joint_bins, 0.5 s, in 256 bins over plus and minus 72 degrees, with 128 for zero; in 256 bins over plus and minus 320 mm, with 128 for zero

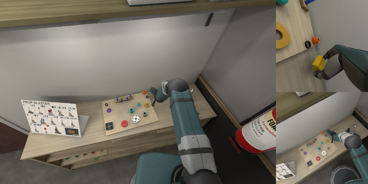R joints -14 74 82 -30 -41, 725 157 43, 46 -29 -84, 69 71 14, 24, tips 16 19 124, 15 72 125, 6 44 68. Torso joints 781. Base. Head 11 51. Camera 15 188 927, 61 12 -78, 19 -98 0

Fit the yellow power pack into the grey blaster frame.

133 125 134 124 210 25 128 128 128 128 128 128 128 128 127 128 128 128 128 128 128
